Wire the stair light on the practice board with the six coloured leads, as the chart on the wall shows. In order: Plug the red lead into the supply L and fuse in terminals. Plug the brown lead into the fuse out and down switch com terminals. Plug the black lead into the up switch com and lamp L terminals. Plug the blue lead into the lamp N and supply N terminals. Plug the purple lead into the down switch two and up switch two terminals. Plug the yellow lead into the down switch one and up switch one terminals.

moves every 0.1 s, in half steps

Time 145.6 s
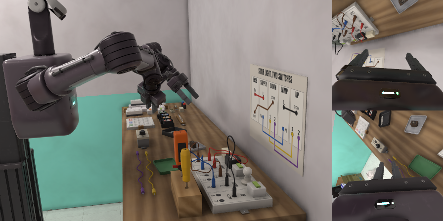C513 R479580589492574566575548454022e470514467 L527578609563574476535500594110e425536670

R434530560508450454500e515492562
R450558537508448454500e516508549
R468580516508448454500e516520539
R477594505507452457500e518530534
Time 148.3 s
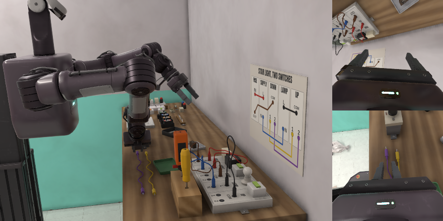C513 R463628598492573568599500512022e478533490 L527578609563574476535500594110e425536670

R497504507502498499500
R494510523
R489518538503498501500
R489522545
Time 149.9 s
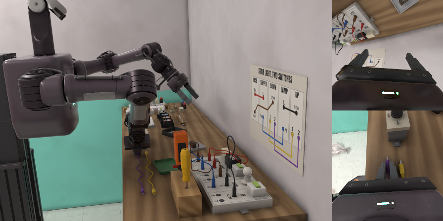C513 R460636612491572569599500514010e478542503 L527578609563574476535500594110e425536670

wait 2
R497490499
R498476497e503480501
R500448493
R503420486
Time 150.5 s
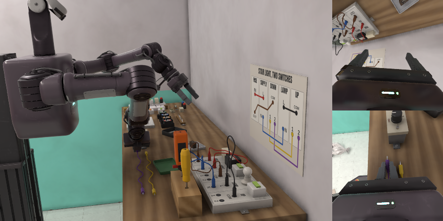C513 R460630611491572569599500514010e478537502 L527578609562574476535500594110e425537670

R507398464
R513388439
R519390416
R523398401e469426384
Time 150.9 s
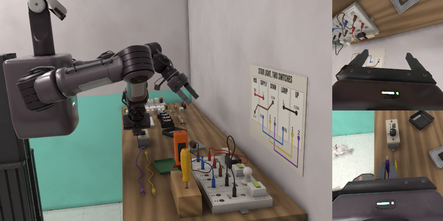C513 R464607599491572569599499514010e476521485 L527578609563574476535500594110e425537669

R524404395
R523406394
R523406396499502503500
R524406395499506506500
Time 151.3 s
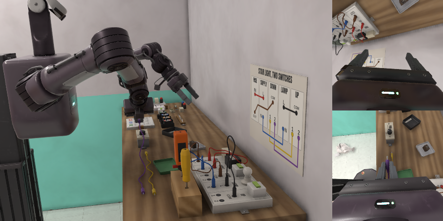C513 R469587577491571569599500513010e464510458 L527578609563574476535500594110e425537670

R524406395497520517500e416488395
R526404394497534528500e412500407
R527404396496546538500
R529404399495554544500
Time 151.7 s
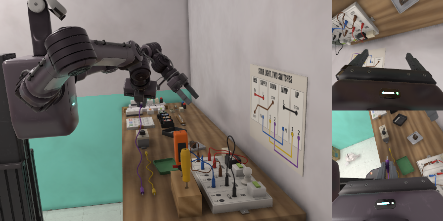C513 R475566554494571570598519489010e444511436 L527578609563574476535500594110e425537670

R538394408496558545500
R546382424498560547500
R551372461498560547500e491464511
R559368502500558548500e518438541
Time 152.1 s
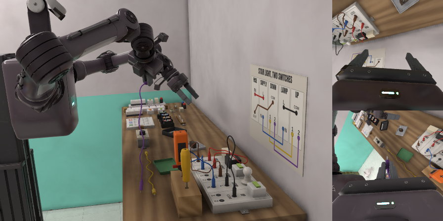C513 R484541538500571570572549450010e435510430 L527577608563574477535500594110e425537670

R569382543502558547500
R577406574502560547500
R586444590504558546500
R590472596505558544500
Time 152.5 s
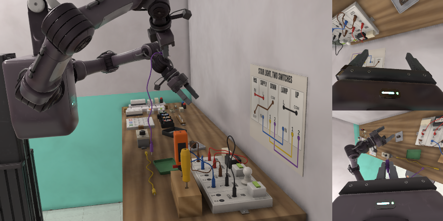C513 R501521552505572570523567429010e447497447 L527578609563574477535500594110e425537669

R594490596508560545500
R593496594510560544500
R588500590510560544500
R584500584510558544500
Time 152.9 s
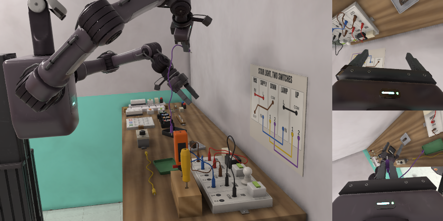C513 R522519573512571570468569435010e460494471 L527578609562574477535500594110e425537670

R572500572513558544500
R560500559513558544500
R545500540514558543500
R529498526514558543500 L497496495
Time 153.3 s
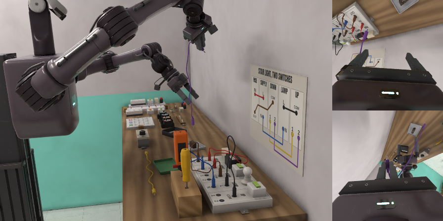C513 R535519588518569570424555465010e466497492 L527578609563574476535500594110e425537670

R517498511515558545500 L493484490501500497500
R507500503518556546500 L488468486498498494500
R501500497520556544500e511514498 L482448480497496488500
R499498496519554543500 L477430472496496483500
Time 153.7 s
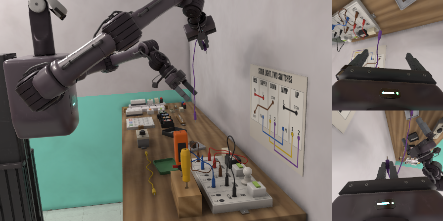C513 R538520590525568569404526509010e468500494 L525571607566571477534500594110e424536670

R498496497515546538500 L476424470493496483500
R498500497514538532500 L478430474495496484500
R499500498510524519500 L485452481496498491500
R498500497506510508500 L492476488498498494500
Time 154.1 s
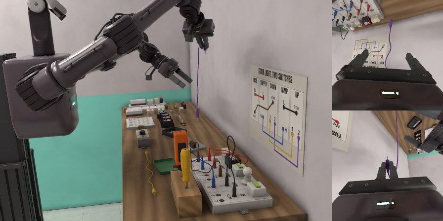C513 R538519590529567569407501538010e469503493 L521557602574562476531500595110e421533671

L496490493
R498498497500500500500 L498496497500500500500
hold
hold
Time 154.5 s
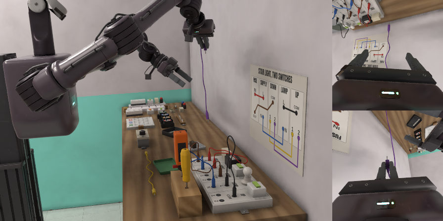C513 R539519589529567569408500539009e469503493 L521556601575562476531500595110e421533671

R495500496
hold
hold
hold
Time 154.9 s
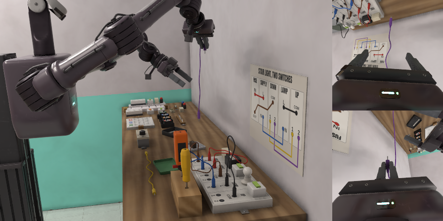C513 R539519589529567569408500539010e469503493 L521556601575562476531500595110e421533671

hold
hold
hold
hold
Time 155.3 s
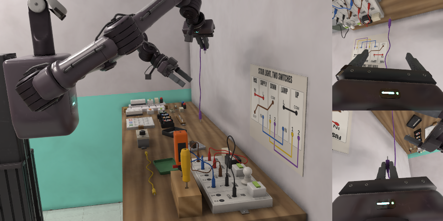C513 R539519589529567569408500539010e469503493 L521556601575562476531500595110e421533671

hold
L504498495
L518500491
L546502482
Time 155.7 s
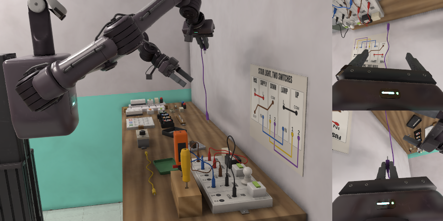C513 R538519589529567569408500539010e469503493 L523557601575562476531500595110e423533670

L570504475500500500460e557496467
L586508470500500500460e562490459
L587506469499500498460e563492454
L565502479e551502461
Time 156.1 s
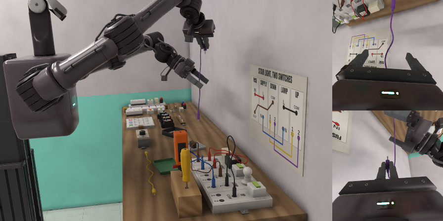C513 R539519589529567569408500539010e469503493 L541558595575562476531500595109e436532662

L539500491e530502476
L520500508502500499460e512502490
L509500521502500499460
L505508526498500501460
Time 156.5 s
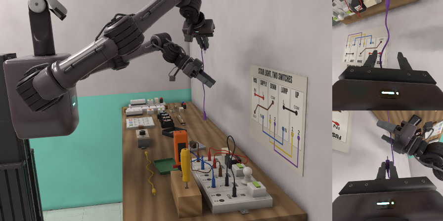C513 R538519589529567569408500539010e469503493 L547559596575562476531500595051e439532660

L502520528498500504473
L492534524495500511500
L479546516492502520500
L471550510491502523500
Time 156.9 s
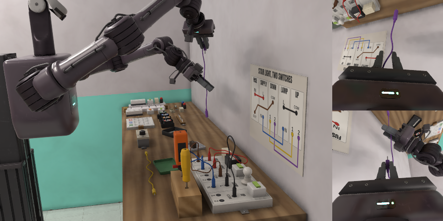C513 R539519589529567569408500539010e469503493 L546566602569567473531506595024e437535662

L470550505493502522500
L479550502495500515500
L490548499498500508500
L494544499e503512498
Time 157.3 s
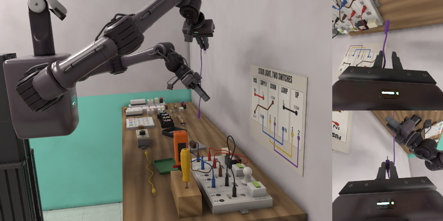C513 R538519589529567569408500539010e469503493 L542578603561573470531514594024e436538662

L497536499e502508499
L498524497
L498512497
hold
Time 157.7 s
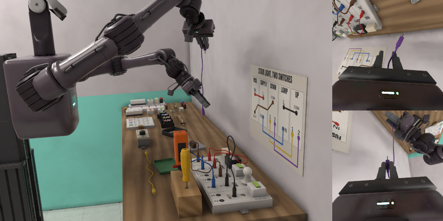C513 R539519589529567569408500539010e469503493 L542584603561573469531514594024e436540663

L498500497
L498498497
hold
hold
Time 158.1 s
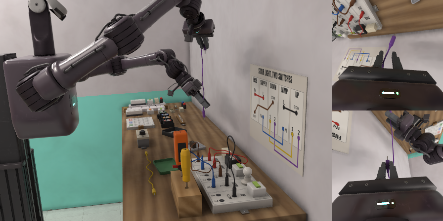C513 R539519589529567569408500539010e469503493 L542584603561574469531514594024e436540663

hold
hold
hold
hold
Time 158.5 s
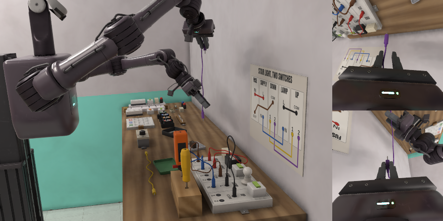C513 R539519589529567569408500539010e469503493 L542584603561573469531514594024e436540663

hold
hold
hold
hold
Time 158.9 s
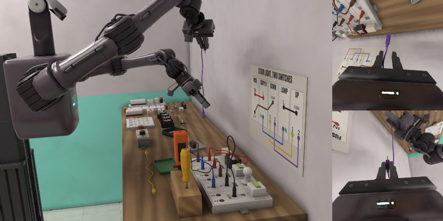C513 R539519589529567569408500539010e469503493 L542584603561573470531514594024e436540663

hold
hold
hold
hold
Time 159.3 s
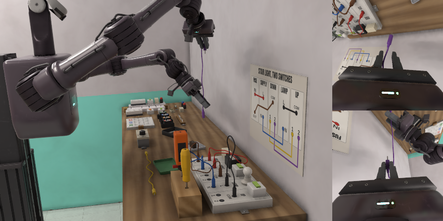C513 R539519589529567569408500539010e469503493 L542584603561573470531514594024e436540663

L495502496
L491506494
L483518492501500502500
L477528491
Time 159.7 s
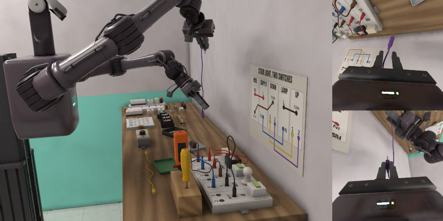C513 R539519589529567569408500539010e469503493 L540586602560574470531514594024e435541663

L480532494499500503500
L486530497
L491522497
L495510496
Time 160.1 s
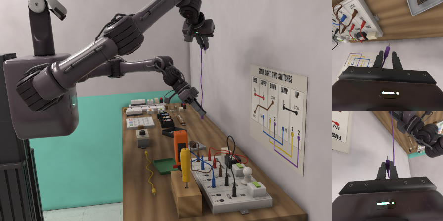C513 R539519589529567569408500539010e469503493 L537593602559575469531514594024e434543664

L498502497
hold
L499498498500500500476
hold
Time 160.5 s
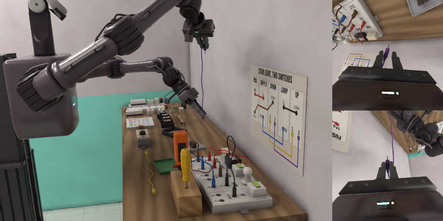C513 R539519589529567569408500539010e469503493 L537593601559575469531514594024e434543664

hold
hold
hold
hold
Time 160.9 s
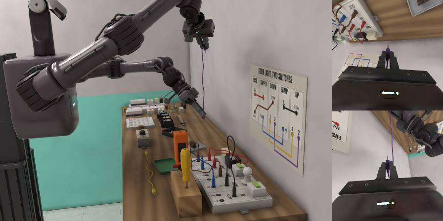C513 R539519589529567569408500539010e469503493 L537593601559575469531514594010e434543664

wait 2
R497504488 L497500492501500502500
R496514476499500503500 L496500483501502502500
R495532448499502506500 L494500466502506503500
R493550421499502506500 L490502449503512505500
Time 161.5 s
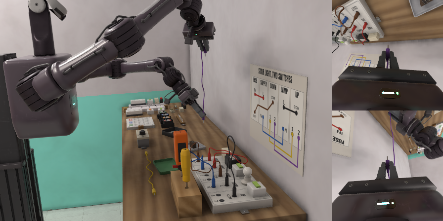C513 R538523585528568568408498539010e470506487 L537594598557576469532514594010e436543663

R493566399500500507500 L490504434502514506500
R491572391499500510500e499546407 L489504428502516506500e538492467
R491576391497502509500 L487504429503516508500
R490574394497502509500 L488504431501516509500
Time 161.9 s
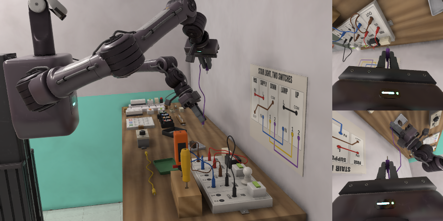C513 R537539562525570567409493541010e470516465 L535595583549579464542514589010e443542656

R490574394497500509500 L488506431500516507500
R490574394497500509500 L488506431500516507500
R490574394497502509500 L488506431502516506500
R492574393497502509500 L488504431502518506500
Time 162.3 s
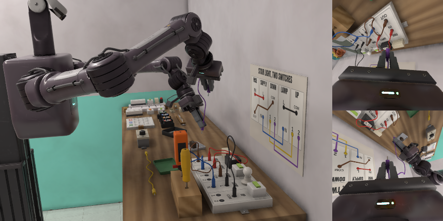C513 R536555538521573565410488542010e464526449 L533597568540582459552517584010e450542648

R493574395497502509500e467526450 L486504432500518507500
R493574395497502509500e467520457 L488504431499516506500
R491572396497502509500 L489504433499516506500e530494447
R491572396497502509500 L488504434499516506500e527492446
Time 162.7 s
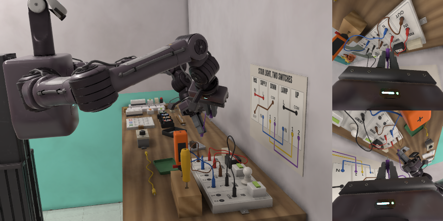C513 R534572514516575564412482543010e456531438 L531598552530584454562520576010e457541637

R491572396497502507500 L488502434499516506500
R491574396496502508500 L488504434499516506500
R492574397497502509500 L488504434497516507500
R493572402496502508500 L489508436497516507500
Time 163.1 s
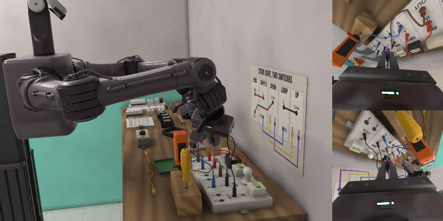C513 R533589491512578562414477545010e450535433 L528599537520584450570524568010e462541625

R494572418497504507500 L490514442498514504500
R496570440498502504500 L494524451498512501500
R500568474499500498500 L500540464498508497500
R506564506501500490500 L508554476501502490500
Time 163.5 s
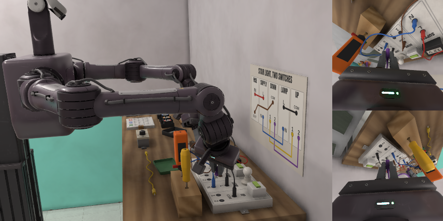C513 R533605477511578561415476546010e450539432 L528605526514584448575525561010e464543614

R510564522501500476500 L514562481502500474500
R511562524503502465500 L515560483505500463500e496532505
R509550521505502463500 L512552485506500465500
R508536516505502471500 L509538489503500472500
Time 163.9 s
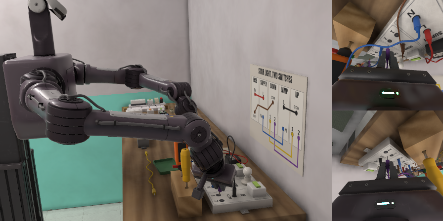C513 R535619481527573562411493546010e442547428 L531619521532581450579506561010e463550614

R506520513502500482500 L504522495501500483500
R501510509 L503510501
R499502506501500497500 L498504501
hold
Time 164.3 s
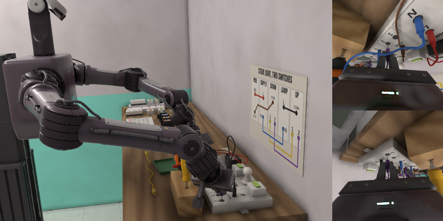C513 R537622483533570563411500546010e441548427 L533622520538578451579500561010e463552615

hold
hold
hold
R498498501
L498496504
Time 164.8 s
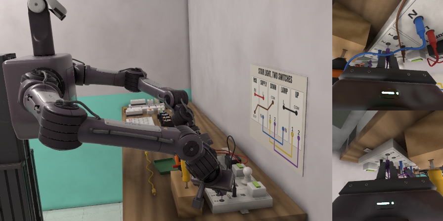C513 R537622483533570563411500546010e441548427 L532622520538578451579500561010e463552615

L497496507
hold
hold
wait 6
R497500507e506496506 L497500499502500499500
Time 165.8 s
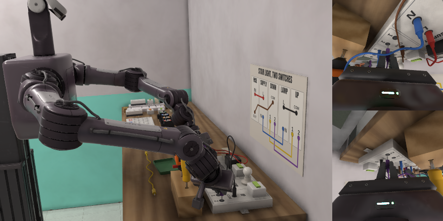C513 R537622483533570563411500546010e441548427 L532622521538579451579500561010e463552616

R497502509501500497500 L496500498
R497502507 L496502498
R497506502 L497506499
R498506501 L498508501
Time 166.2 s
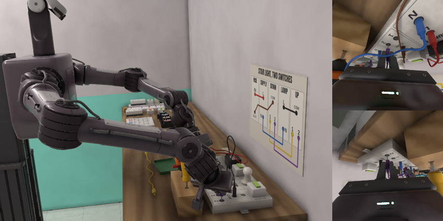C513 R537623484534569564411501546010e441548427 L532623520538579451579500561010e463552614

R498508501 L497508502
hold
hold
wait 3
R496498505
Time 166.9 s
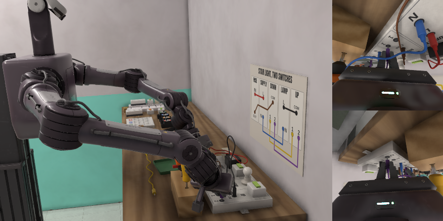C513 R537624484534569564411501546010e441549427 L532624520538579451579499561010e463553614

hold
hold
R495498503500500500500
hold
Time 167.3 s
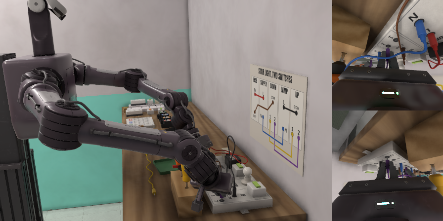C513 R537624484535570563412502547010e441548427 L532624520538579451579499561010e463553614

R495500503 L498502501
R495502503500500500500 L498504501
R495508503 L497508502
R497512502 L498512504
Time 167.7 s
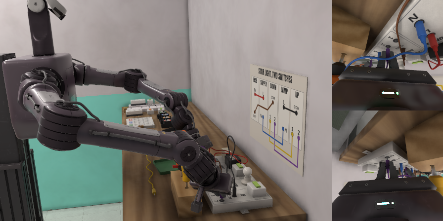C513 R537625484535569563412502547010e440549427 L532625520538578451579499561010e463553614

R496514501 L498514504
R496514501 L496512505
R496516501 L497516507
R496518498 L497522507503500501500
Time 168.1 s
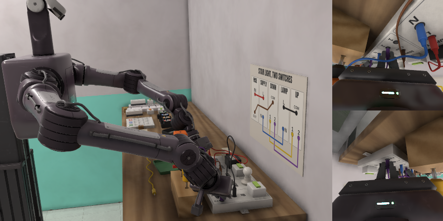C513 R537627484535569564412502547010e441549427 L532626520539578450579499561010e462554615

R496522498 L497524507
R496522498 L497524509
R495526496497500502500 L497524509
R497530495 L497528509
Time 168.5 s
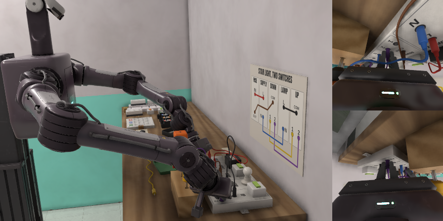C513 R537627484536567565411503546010e441550428 L532627520540577450579499561010e462556615

R496536493 L498534511
R503502501500500500500 L503502501501500502500
L499502503504500502500
L499502503
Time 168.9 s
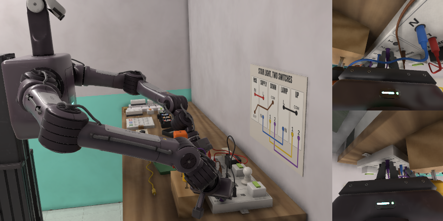C513 R537627484535567566411502545010e441550428 L532627520539578450579499561010e462556614

hold
hold
hold
R502498499 L496500505502498503500
R502496499497502499510 L496498505502498503510
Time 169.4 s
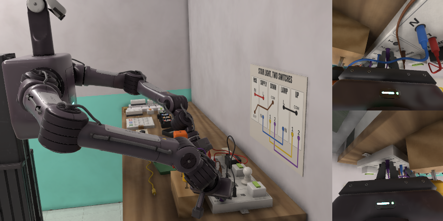C513 R537627484535567566411502546010e441550427 L532627520538578451579500561010e462555615

R502494499497502499509 L496496505503500501508
hold
hold
hold
